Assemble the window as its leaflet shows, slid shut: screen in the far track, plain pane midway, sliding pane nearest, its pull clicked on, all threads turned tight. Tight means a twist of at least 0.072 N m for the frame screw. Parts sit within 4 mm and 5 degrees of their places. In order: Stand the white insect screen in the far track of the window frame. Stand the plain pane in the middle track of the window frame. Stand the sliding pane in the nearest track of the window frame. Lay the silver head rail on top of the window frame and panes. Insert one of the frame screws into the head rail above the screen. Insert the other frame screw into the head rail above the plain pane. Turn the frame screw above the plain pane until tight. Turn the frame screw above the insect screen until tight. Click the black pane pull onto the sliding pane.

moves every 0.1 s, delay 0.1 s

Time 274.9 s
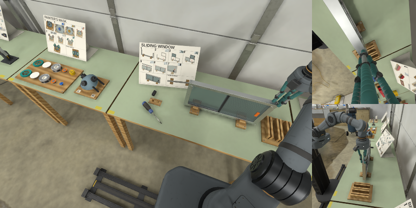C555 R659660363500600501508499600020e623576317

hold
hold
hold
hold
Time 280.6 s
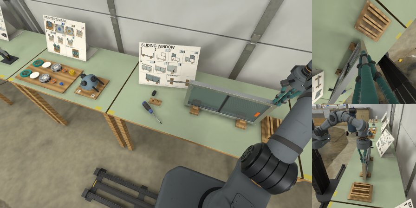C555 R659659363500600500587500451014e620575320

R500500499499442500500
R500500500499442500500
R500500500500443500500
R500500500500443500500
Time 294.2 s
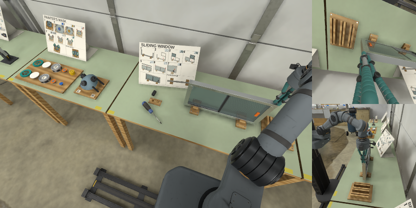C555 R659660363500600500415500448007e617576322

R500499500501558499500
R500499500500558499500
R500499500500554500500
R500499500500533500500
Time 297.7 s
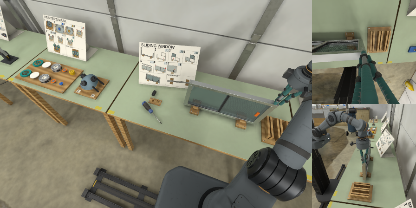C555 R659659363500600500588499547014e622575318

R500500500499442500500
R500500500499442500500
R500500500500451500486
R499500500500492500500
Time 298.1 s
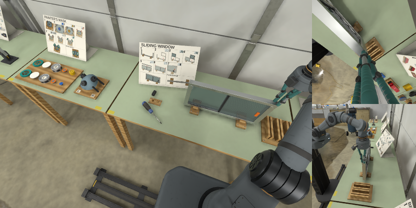C555 R659659363500600500521500598014e623576317

R500500500500535500500
R500500501500554500500
R500500500501558500500
R500500500501559500500
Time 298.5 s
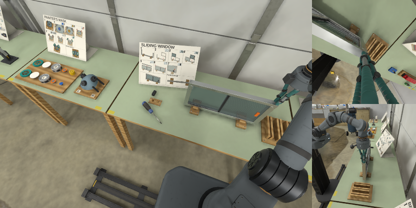C555 R659659363500600500565500576008e622576318

R500500500501558501500
R500500500501558501500
R500500500501558500500
R500500500500558500500
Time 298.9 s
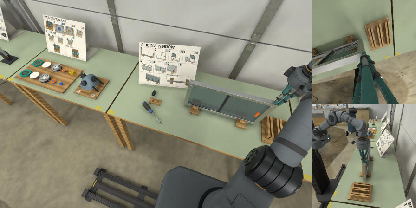C555 R659659363500600500600500496007e621575318

R500500500500558500500
R500500500501558500500e500499500
R500500500501558500500
R500500500501558500500
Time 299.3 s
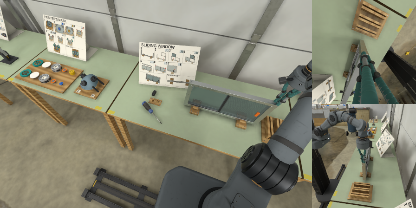C555 R659659363500600500560500420007e620575319

R500500500501558500500
R500500500501558500500
R500500500501558500500
R500500500500558500500
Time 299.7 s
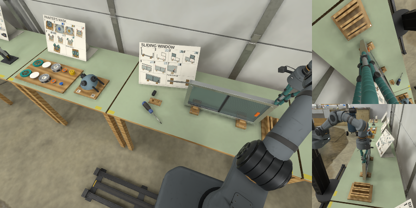C555 R659659363500600500476500403007e619575320

R500500500500558500500
R500500500501557500500
R500500500501558500500
R500500500500558500500
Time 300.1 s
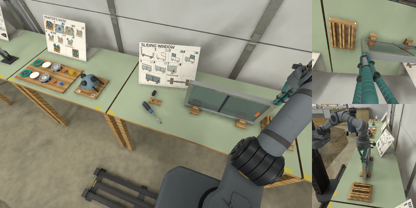C555 R659659363500600500405500468007e617576322

R500500500500558500500
R500500500500558500500
R500500500500553500500
R500500500500533500500
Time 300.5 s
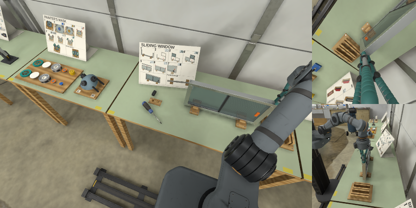C555 R659659363500600500410500543007e616578323

hold
hold
R500500500500500500500
hold
R500500500500496500510
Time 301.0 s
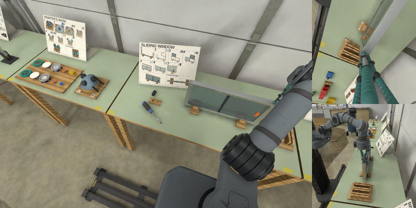C555 R659659363500600500420500560007e615579324

R500499500500475500507
R500499500500453500500
R500500500500444500500
R500500499500442500500
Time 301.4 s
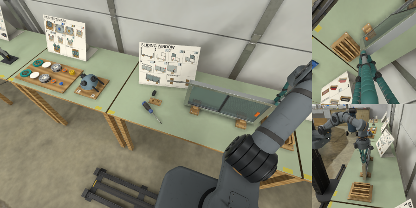C555 R659659363500600500401500516014e616578323

R500500500500442500500
R501500500500442499500
R500500500499442500500
R500500500499443500500
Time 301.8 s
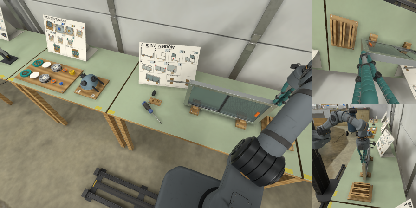C555 R659659363500600500434500425014e618575322

R500500500500442500500
R500500500500442500500
R500500500500442500500
R500500500499442500500
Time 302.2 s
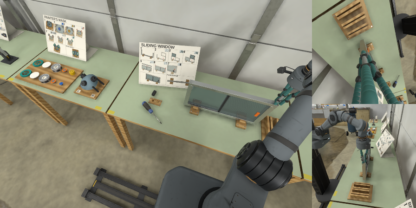C555 R659659363501600500505500400014e619574320

R500500500499443500500
R500500500499442500500
R500500500499442500500
R500500500499442501500
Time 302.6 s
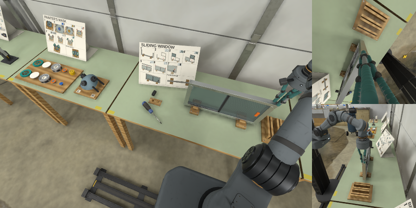C555 R659659363501600500587499451014e620574319

R500500500499442501500
R500500500500443500500
R500500500500443500500
R500500500499442500500
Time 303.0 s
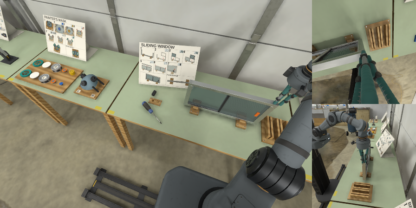C555 R659659363500600500597500525014e621575318

R500500500499442500500
R500500500500442500500
R500500500500442500500
R500500500499450500486
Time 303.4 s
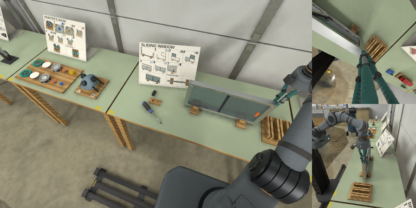C555 R659659363500600500541500591014e622575317

R500500500500492500500
R500501500500536500500
R500501500500555500500
R500500500501558500500
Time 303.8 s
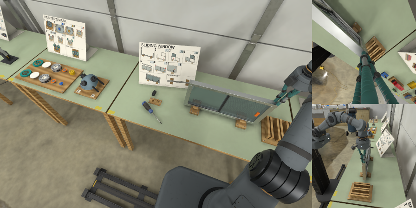C555 R659659363500600500547500588008e622576317

R500500500501558500500
R500500500501558500500
R500500500501558501500
R500500500501558501500
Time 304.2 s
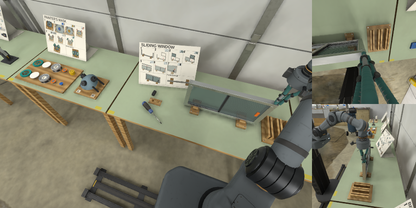C555 R659659363501600500598499518007e621575318

R500500500501558500500
R500500500500558500500e500500500
R500500500501557500500
R500500500501558500500
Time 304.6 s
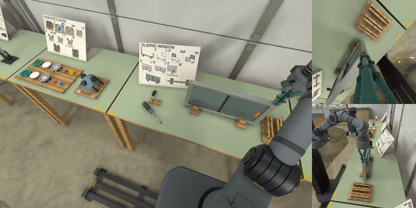C555 R659659363500600500576500435007e621575319

R500500500501558500500
R500500500500558500500
R500500500501558500500
R500500500501558500500
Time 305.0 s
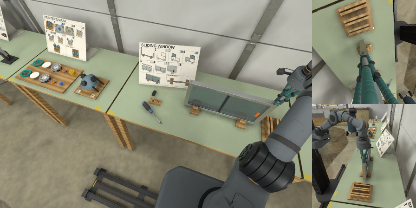C555 R659659363500600500486500401007e619575320

R500500500500558500500
R500500500500558500500
R500500500501558500500
R500500500501557500500
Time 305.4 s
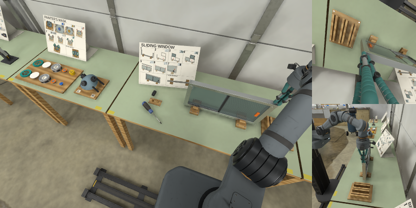C555 R659659363500600500421500439007e618575321

R500500500500557500500
R500500500500558500500
R500500500500558500500
R500500500500554500500
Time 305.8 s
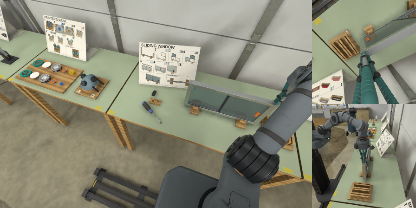C555 R659659363500600500403500523007e616577323

R500500500500533500500
R500500500500511500500
hold
hold
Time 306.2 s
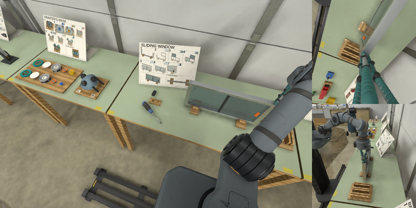C555 R659660363500600500420500560007e615578324

hold
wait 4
R500501500500476500510
R500501500500452500507
R500501500499445500500
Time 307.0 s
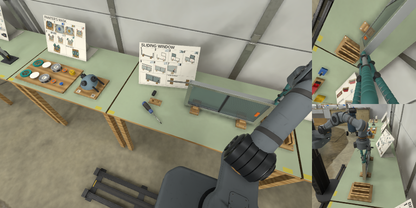C555 R659660363500600500407500538011e616578323

R501500499499444500500
R501500499500443500500
R500500500500444500500
R499500500500444500500
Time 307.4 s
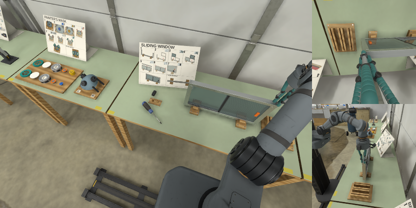C555 R659660363500600500411500454014e617576322

R500500500500444500500
R500500500500444500500
R500500499499444500500
R501500499499444500500
